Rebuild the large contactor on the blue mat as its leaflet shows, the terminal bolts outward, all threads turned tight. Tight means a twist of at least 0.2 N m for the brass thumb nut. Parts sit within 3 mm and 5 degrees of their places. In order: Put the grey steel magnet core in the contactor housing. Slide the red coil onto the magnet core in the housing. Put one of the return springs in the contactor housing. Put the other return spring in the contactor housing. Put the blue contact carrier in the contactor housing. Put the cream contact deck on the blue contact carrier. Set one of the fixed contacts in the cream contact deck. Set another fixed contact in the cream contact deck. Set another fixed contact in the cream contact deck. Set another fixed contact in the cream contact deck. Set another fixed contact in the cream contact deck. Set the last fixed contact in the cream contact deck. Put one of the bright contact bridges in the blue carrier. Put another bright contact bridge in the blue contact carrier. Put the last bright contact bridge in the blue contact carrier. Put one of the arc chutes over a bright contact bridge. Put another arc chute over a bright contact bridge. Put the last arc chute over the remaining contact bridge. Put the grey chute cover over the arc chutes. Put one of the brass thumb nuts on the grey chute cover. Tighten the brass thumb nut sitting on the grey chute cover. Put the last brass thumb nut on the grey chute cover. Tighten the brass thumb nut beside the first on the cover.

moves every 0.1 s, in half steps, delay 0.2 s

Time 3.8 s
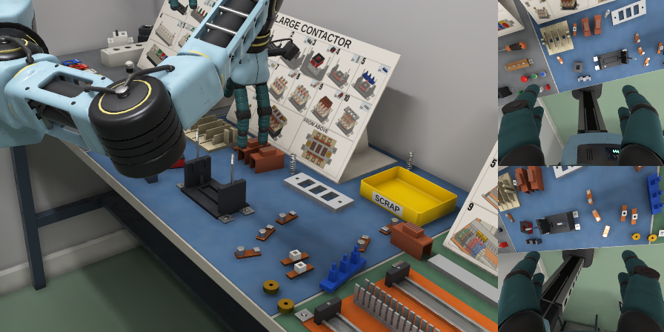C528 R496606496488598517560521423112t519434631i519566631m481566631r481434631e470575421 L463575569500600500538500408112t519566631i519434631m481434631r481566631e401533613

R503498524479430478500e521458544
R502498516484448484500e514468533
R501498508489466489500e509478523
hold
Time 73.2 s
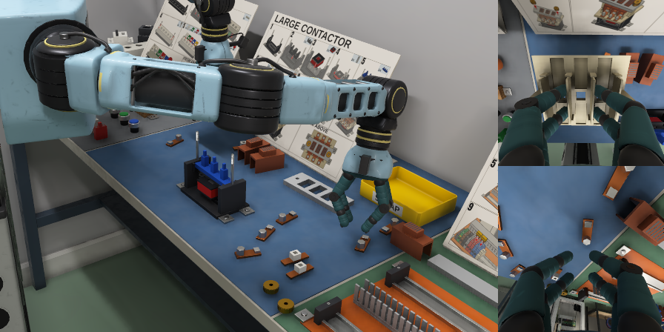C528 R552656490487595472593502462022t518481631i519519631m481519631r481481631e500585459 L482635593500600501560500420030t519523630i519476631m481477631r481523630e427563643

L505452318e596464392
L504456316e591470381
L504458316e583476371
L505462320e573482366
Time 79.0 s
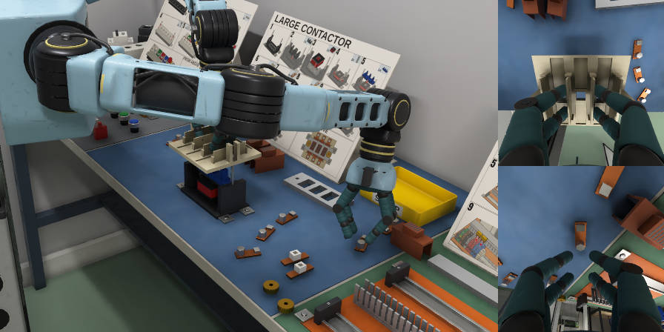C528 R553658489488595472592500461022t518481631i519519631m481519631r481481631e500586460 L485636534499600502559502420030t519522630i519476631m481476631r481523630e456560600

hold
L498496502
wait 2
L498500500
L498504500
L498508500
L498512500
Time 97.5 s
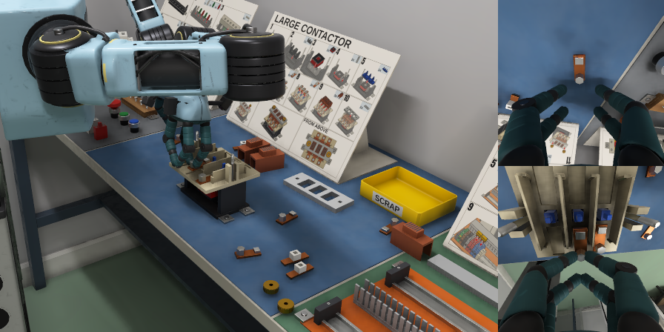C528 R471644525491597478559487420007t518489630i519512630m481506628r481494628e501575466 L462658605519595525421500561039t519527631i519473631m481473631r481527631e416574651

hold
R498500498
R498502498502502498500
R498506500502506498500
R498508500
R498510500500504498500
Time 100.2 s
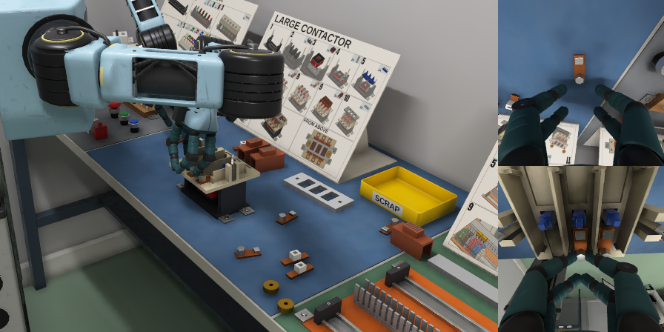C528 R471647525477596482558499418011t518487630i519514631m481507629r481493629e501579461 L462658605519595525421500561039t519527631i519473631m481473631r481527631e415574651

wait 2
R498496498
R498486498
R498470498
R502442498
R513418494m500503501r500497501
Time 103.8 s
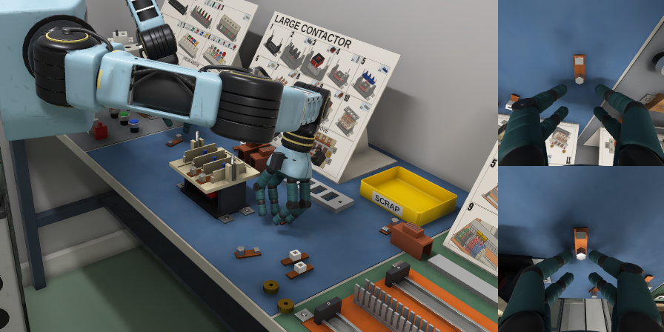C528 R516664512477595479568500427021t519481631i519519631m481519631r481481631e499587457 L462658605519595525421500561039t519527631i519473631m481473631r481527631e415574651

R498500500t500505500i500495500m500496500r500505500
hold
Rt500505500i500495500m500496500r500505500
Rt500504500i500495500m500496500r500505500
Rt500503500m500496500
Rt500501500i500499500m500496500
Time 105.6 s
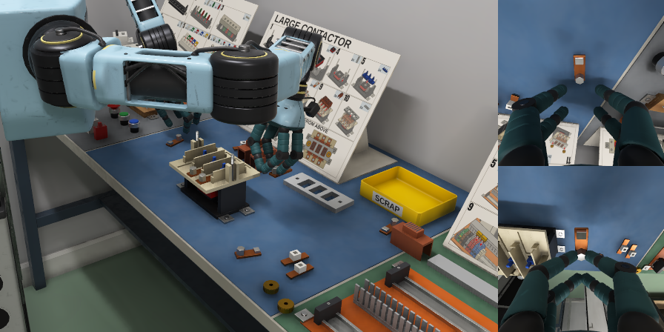C528 R508634515480596480567498426008t519489631i519513631m481507629r481495629e498574453 L462658605519595525421500561039t519527631i519473631m481473631r481527631e416573651

R330516562496512486500t500503498
R332536562498512486500t500505499i500491497m500499500r500501500
R355556553499510488500t500507497i500488495m500495498r500505498
R386570540t500509497i500485494m500493497r500507497
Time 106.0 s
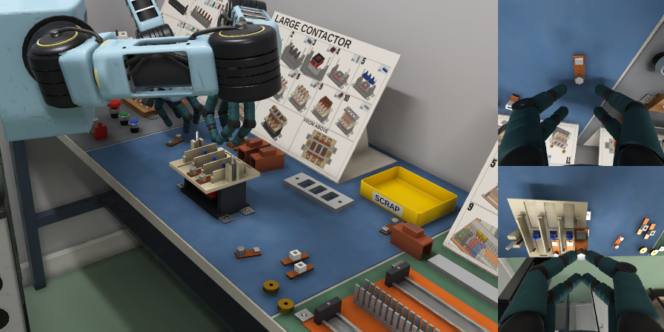C528 R484630525488597479563491423009t519488631i519513631m481509629r481494629e500570463 L462658605519595525421500561039t519527631i519473631m481473631r481527631e415574651

R424570525502504496500i500487494
R457560511t500508497i500488495m500495498r500504498
R480540502502502500500t500507497m500496498
R492522499i500489496m500497499r500503499
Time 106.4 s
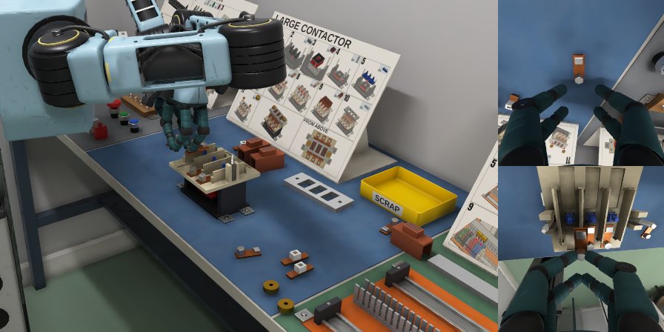C528 R467640531492597478560487421008t519488631i519512631m481507628r481495628e502574474 L462658605519595525421500561039t519527631i519473631m481473631r481527631e415574651

Rt500506498
Ri500490496m500498499r500502499
hold
hold
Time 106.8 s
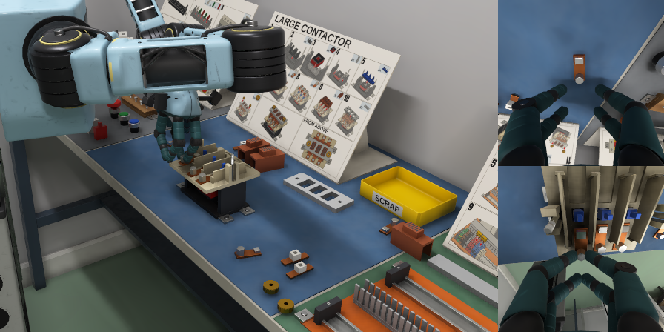C528 R466644532491597479559488420008t519488631i519513631m481508629r481495629e502575475 L462658605519595525421500561039t519527631i519473631m481473631r481527631e415574651

Rt500506498r500502499
R498504500502500498500m500498499
R498506500502502496500i500491496
R498510500
R498508498
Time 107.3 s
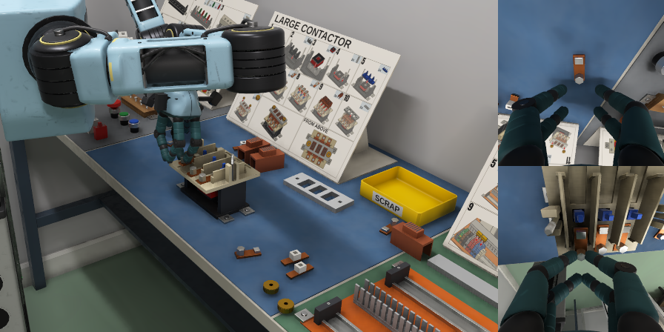C528 R466645532492597479559488420008t519488631i519512631m481508629r481494629e502575475 L462658605519595525421500561039t519527631i519473631m481473631r481527631e415574651

R498508498
Ri500490496
R496502498
R494500499
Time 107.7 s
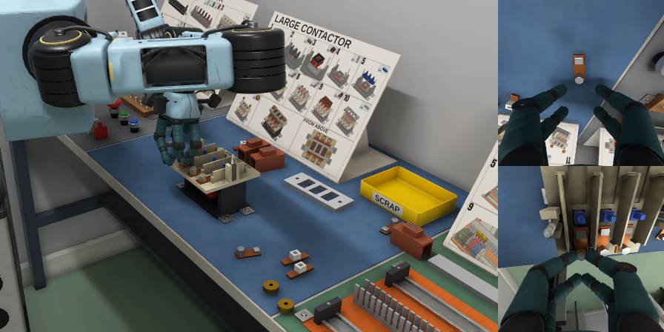C528 R466646532493598479558487420008t519488631i519513631m481508629r481494629e502576476 L462658605519595525421500561039t519527631i519473631m481473631r481527631e415574651

R492500499
R494500499501500506500
R500500496502500514500
R504500496503500524500
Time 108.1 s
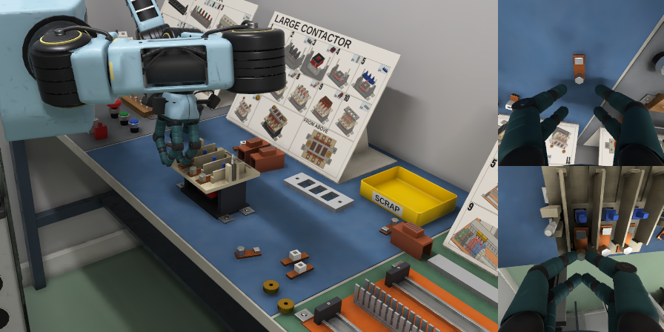C528 R465646532492598479558488420008t519488631i519513631m481508629r481494629e502576476 L462658605519595525421500561039t519527631i519473631m481473631r481527631e415574651

R508502497504500530500
R506502497503500526500
R506500497506500513500
R502500498
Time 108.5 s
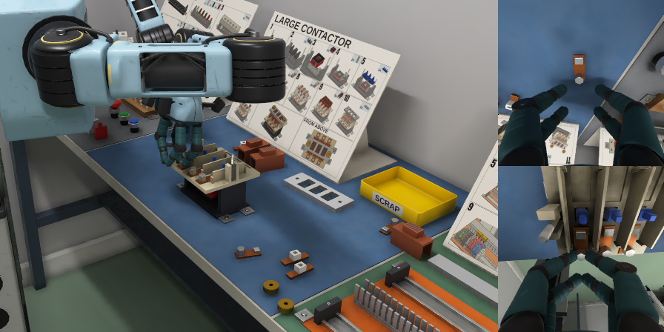C528 R466646532479596481559497420008t519488631i519513631m481508629r481494629e502579472 L462658605519595525421500561039t519527631i519473631m481473631r481527631e415574651

hold
hold
hold
Rt500503499i500495499m500499500r500501500
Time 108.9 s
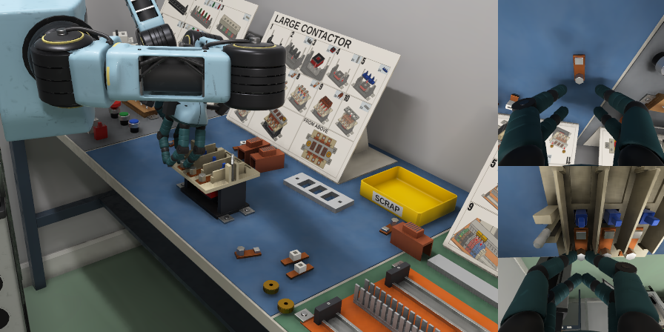C528 R466647532477596483559499420008t519488631i519513631m481508629r481494629e502580470 L462658605519595525421500561039t519527631i519473631m481473631r481527631e415574651

Rt500499500i500499500m500501500r500501500
Rt500498500i500502500m500502500r500498500
Rt500496500i500503500m500503500r500496500
Rm500501500
Rm500501500r500496500
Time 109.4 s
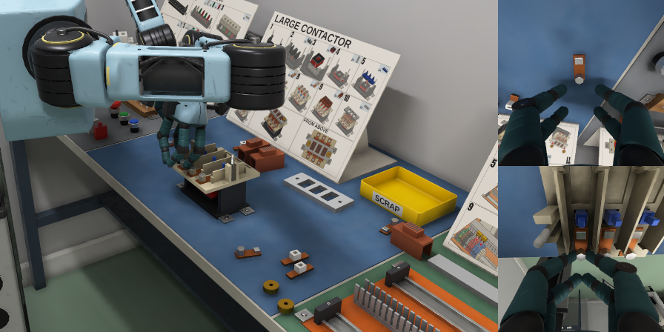C528 R466646532477596483559499420012t519486631i519514631m481510629r481494629e502580470 L462658605519595525421500561039t519527631i519473631m481473631r481527631e415574651

Rm500503501r500495501
Rm500504502r500495502
Rm500504502r500495502
Rm500503501
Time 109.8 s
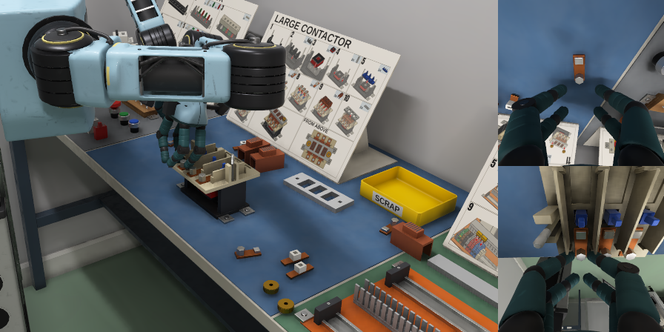C528 R466647532477596483559499420016t519484631i519516632m481512629r481489629e502580470 L462658605519595525421500561039t519527631i519473631m481473631r481527631e415574651

R498490498m500502501
R498476498
R506458485500502500500m500501500r500499500
R520442463500506500500m500501500
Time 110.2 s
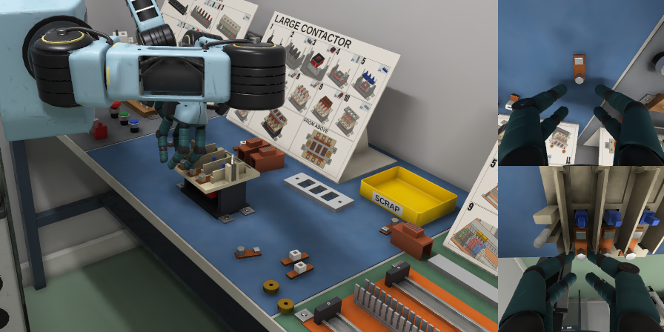C528 R466646532477596483559499420016t519484631i519516632m481515631r481485631e502579470 L462658605519595525421500561039t519527631i519473631m481473631r481527631e415574651

R542450431500514500500e481472408
R566476392500522502500
R582506363498526502500
R591524346498530504500
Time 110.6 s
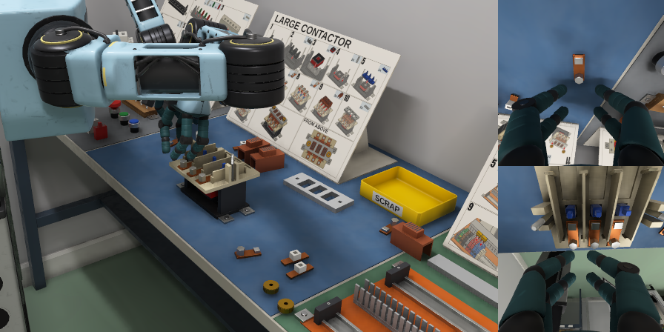C528 R470638526477596484556499417016t519484631i519516632m481516631r481484631e499576458 L462658605519595525421500561039t519527631i519473631m481473631r481527631e415574651

R594534340498530502500
R594542340498530502500
R582556355498526502500e414522399
R563576386496522500500e438518435
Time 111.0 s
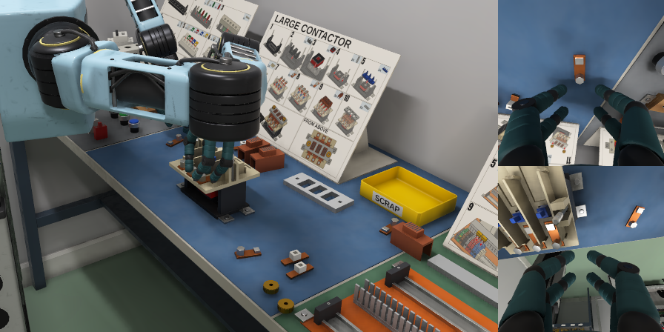C528 R484642503473595488542501409016t519484631i519516632m481516631r481484631e487579432 L462658605519595525421500561039t519527631i519473631m481473631r481527631e415574651

R543584420496514500500
R525578455
R511558477 L498500502
hold
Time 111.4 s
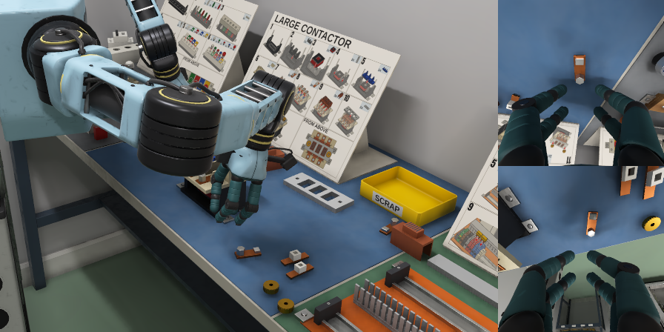C528 R494652486470595491532501405016t519484631i519516632m481516631r481484631e479582424 L462658605519595525421500561039t519527631i519473631m481473631r481527631e415574651

hold
hold
hold
hold
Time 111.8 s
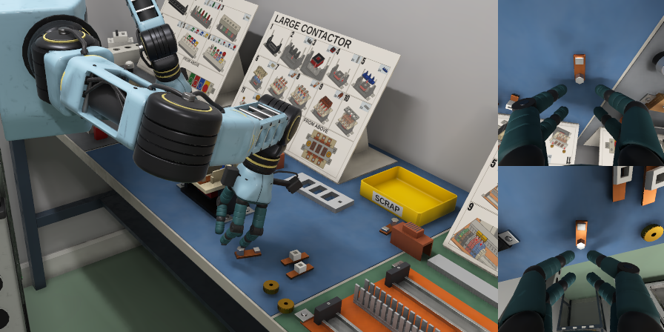C528 R495658484470595490531500405016t519484631i519516632m481516631r481484631e479583424 L462658605519595525421500561039t519527631i519473631m481473631r481527631e415574651

hold
hold
R498500502
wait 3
R498504500t500497500i500503500m500503500r500497500
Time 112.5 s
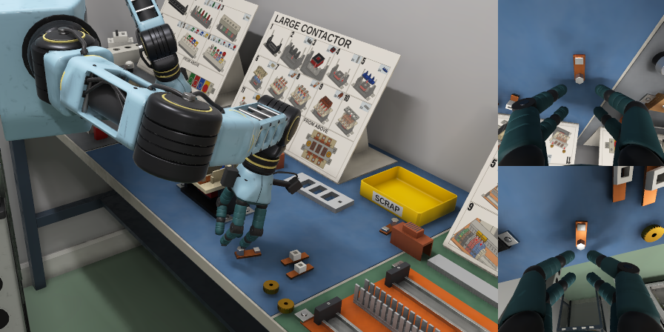C528 R496658484470595490531500405016t519484631i519516632m481516631r481484631e479583424 L462658605519595525421500561039t519527631i519473631m481473631r481527631e415574651

R498510500
R498520500500504500500
R498526500502506500500
R498528500
R498524500
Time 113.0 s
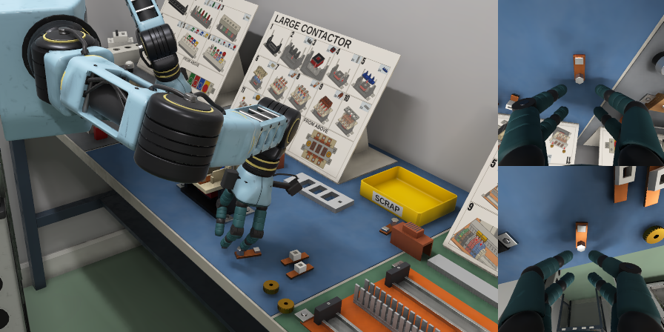C528 R496660485470595491530500405022t519481631i519519632m481519631r481482631e480584425 L462658605519595525421500561039t519527631i519473631m481473631r481527631e415574651

hold
hold
R498502500
hold
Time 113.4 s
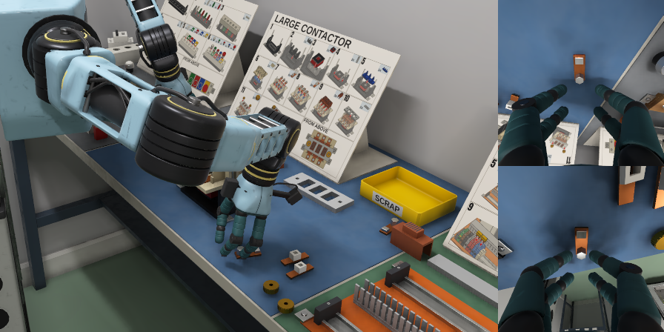C528 R496664485470595492529501404022t519481631i519519632m481519631r481481631e480585425 L462658605519595525421500561039t519527631i519473631m481473631r481527631e415574651

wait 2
Rt500506500i500494500m500495500r500505500
R498500498498500498500
Ri500494500m500495500
Rt500504500i500495499m500495500r500505500
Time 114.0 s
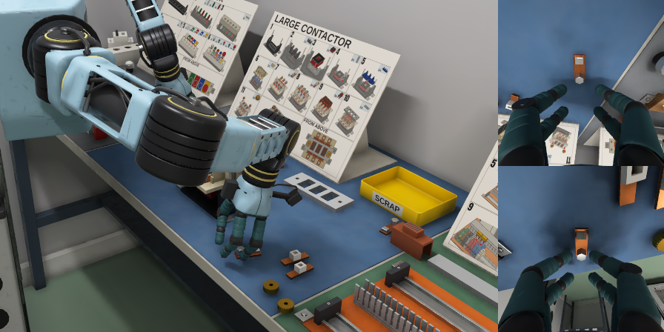C528 R496664485470595492529501404017t519483631i519517632m481517631r481483631e480585425 L462658605519595525421500561039t519527631i519473631m481473631r481527631e415574651

R498500500500500500500t500506498i500491497m500492498r500508498
Rt500511495i500482492m500484493r500516493
Rt500514493i500478489m500482490r500518490
R498496500t500510495i500482491m500489494r500510494
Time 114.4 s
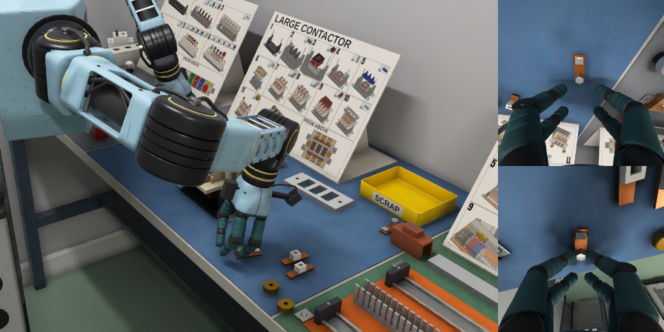C528 R495664484471595491529500404009t519488631i519513631m481510630r481490630e480585425 L462658605519595525421500561039t519527631i519473631m481473631r481527631e415574651

R498480500t500508497i500485493m500493497r500506497
R498458502500504500500m500494497
R497420512500516498500i500485493m500493497r500507497
R499386524498534498500t500509496
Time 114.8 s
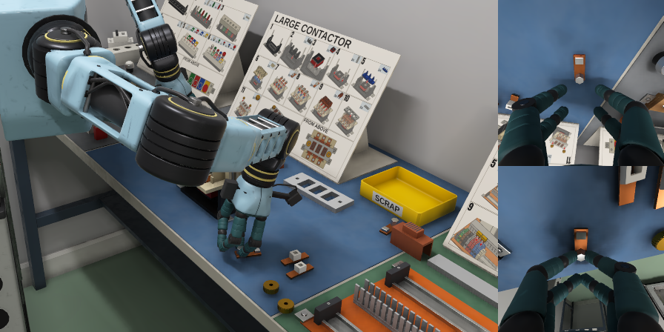C528 R496663485471595491529500404008t519488630i519512631m481506628r481494628e479584425 L462658605519595525421500561039t519527631i519473631m481473631r481527631e415574651

R499370546498564496500
R500372568496594496500
R500394585494616497500e514470512
R501418593494628499500e520470520
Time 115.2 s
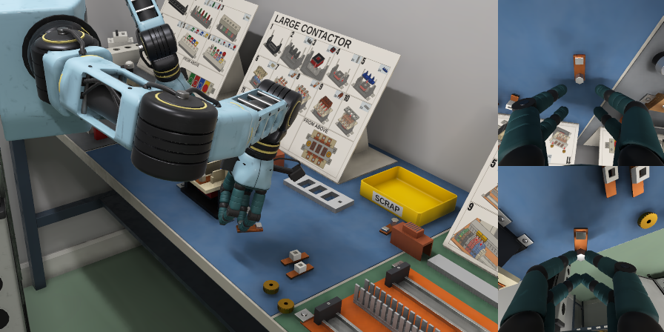C528 R496647489471596497508499400008t519488630i519512631m481506628r481494628e478581423 L462658605519595525421500561039t519527631i519473631m481473631r481527631e415574651

R501442597494632499500
R501458597494634501500t500510496i500484492m500492496r500508496
R499468597494634501500
R500472599494636503500
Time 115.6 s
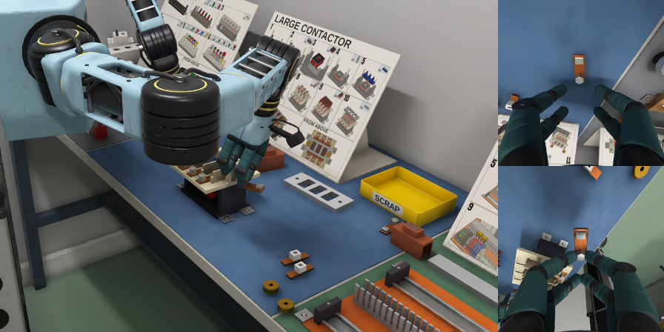C528 R497634504476596512444496417008t519488630i519512631m481506628r481494628e482577427 L462658605519595525421500561039t519527631i519473631m481473631r481527631e415574651

R500474599494634503500
R500476601496636504500e544470563
R500478601496634504500e545464571
R500482599499634506500e544460581
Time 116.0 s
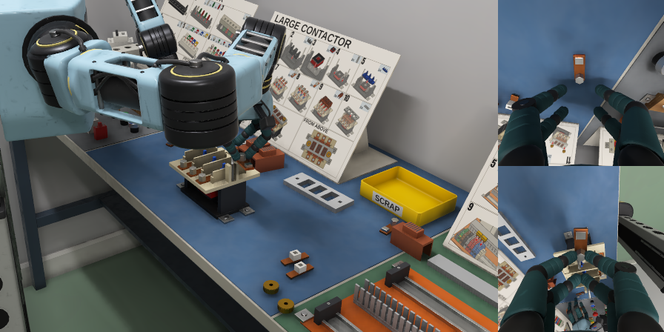C528 R497630519488597521403493475007t519488630i519512631m481506628r481494628e488573434 L462658605519595525421500561039t519527631i519473631m481473631r481527631e415574651

R500500599499634506500
R501522595501630506500
R499558581501610506500
R501584560502582504500
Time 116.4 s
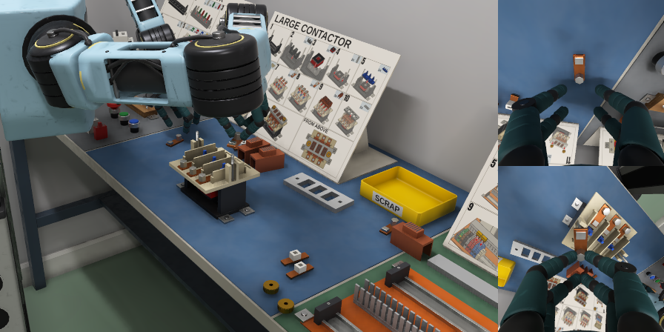C528 R498628535501597523411490545007t519488630i519512631m481506628r481494628e495568448 L462658605519595525421500561039t519527631i519473631m481473631r481527631e415574651

R498588536502550502500
R498572516502526500500
R496546504
R498524498
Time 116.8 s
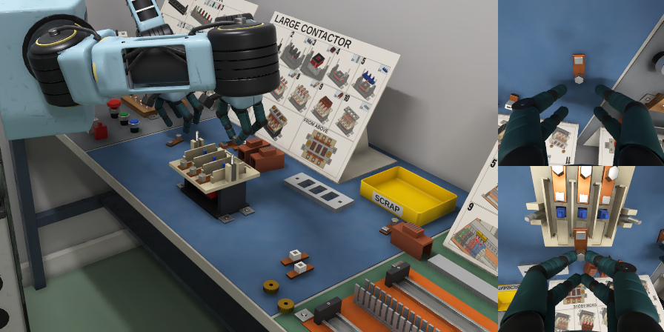C528 R499640544509597521439489578007t519488630i519512631m481506628r481494628e499571458 L462658605519595525421500561039t519527631i519473631m481473631r481527631e415574651

hold
hold
hold
hold
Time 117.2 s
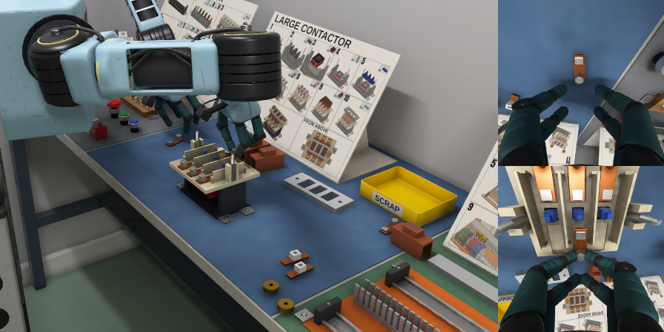C528 R498644544509597521441488580007t519488630i519512631m481506628r481494628e499572459 L462658605519595525421500561039t519527631i519473631m481473631r481527631e415574651

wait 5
R498500496
R495502495502502502500
R495504495
R496506496
R498508498
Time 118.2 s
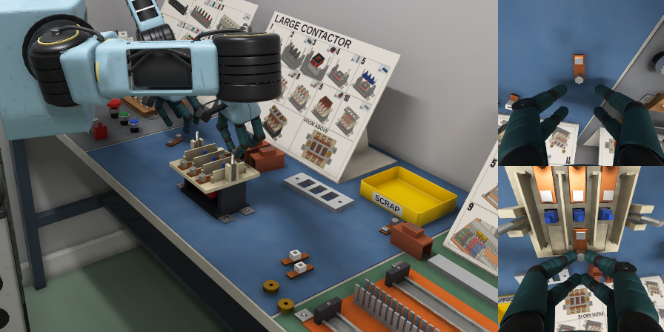C528 R498644544509597521441488580007t519488630i519512631m481506628r481494628e499572458 L462658605519595525421500561039t519527631i519473631m481473631r481527631e415574651

R498508498
R498508498e500498504
R498506498
R500504498
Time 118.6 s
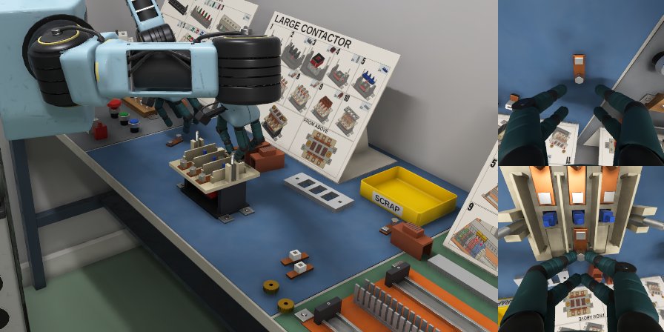C528 R498646544509597522442487580007t519488630i519512631m481506628r481494628e499573458 L462658605519595525421500561039t519527631i519473631m481473631r481527631e415574651

R502502500
R504500500
R504500500
R502500500499500494500
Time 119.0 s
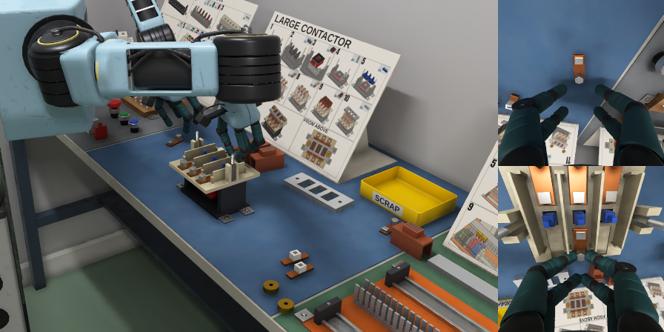C528 R498646544509597522442487580007t519488630i519512631m481506628r481494628e499573458 L462658605519595525421500561039t519527631i519473631m481473631r481527631e415574651

R498500500498500486500
R494500501497500476500
R490500499496500470500
R490500499497500474500
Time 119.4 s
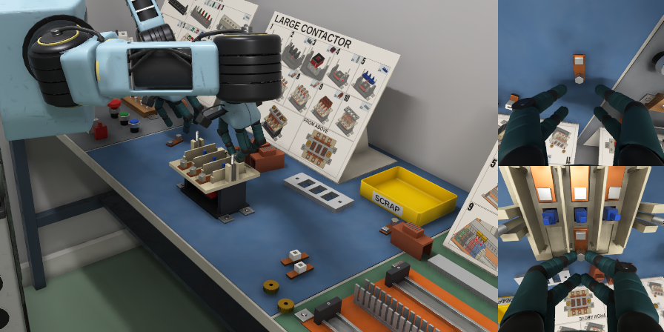C528 R499647544514597521441491580007t519488630i519512631m481506628r481494628e500572459 L462658605519595525421500561039t519527631i519473631m481473631r481527631e415574651

R492500499496500484500
R494500499495500495500
hold
hold
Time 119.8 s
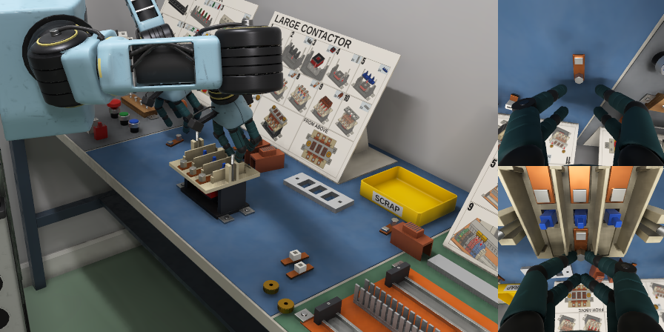C528 R498647544524595519441499580007t519488630i519512631m481506628r481494628e500571462 L462658605519595525421500561039t519527631i519473631m481473631r481527631e415574651

hold
L500514498t500495500i500505500m500504500r500495500
Ri500483493m500491496r500509496 L502526496
L502534496m500504500r500495500
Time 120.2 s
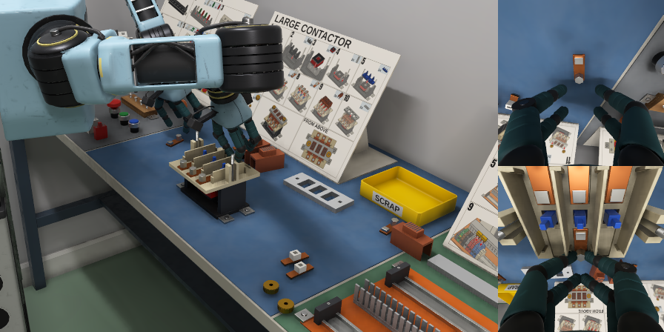C528 R498647544524595518441500580007t519488630i519512631m481506628r481494628e500571463 L462659605519595525421500561037t519526631i519473631m481473631r481527631e415574651

L500530496t500497499i500504499m500504499r500495499
L500520498t500493498i500510497m500510498r500489497
L498510498t499500500i500501500m500501500r500499500
Lt500502501m500499501r500502501
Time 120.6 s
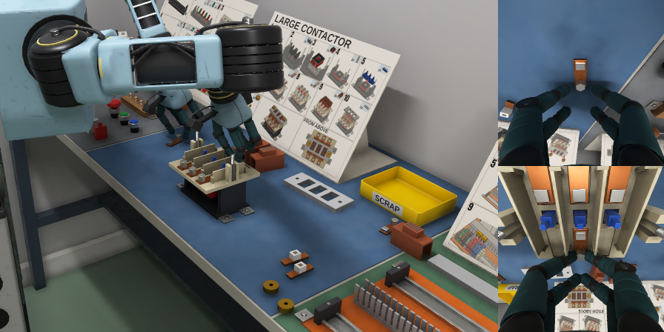C528 R498647544524595518441500580007t519488630i519512631m481506628r481494628e500571463 L462663605519595525421500561025t519520630i519480630m481479630r481520631e418576650

Ri500484493m500493496r500508496 Lr500505501
hold
hold
hold
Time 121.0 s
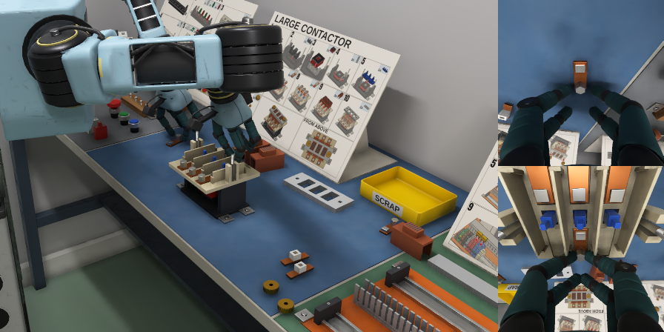C528 R498647544524595518441500580007t519488630i519512631m481506628r481494628e500571463 L462664605519595525421500561028t519522631i519479631m481479631r481522631e418576650

hold
L500500498i500499500
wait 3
R500500500t500507497i500488495m500494497r500506497 Lt500494500i500505500m500506500r500494500
Rt500502499i500496498m500498499r500502499 Lt500497500i500502500m500503500r500498500
Rt500499500i500501500m500501500r500499500 Lt500492497i500512496m500512496r500488496
R500496498t500497500i500503500m500503500r500497500 Lt500495500i500504500m500505500r500495500
R498486498t500495500i500505500m500505500r500495500 Li500503501
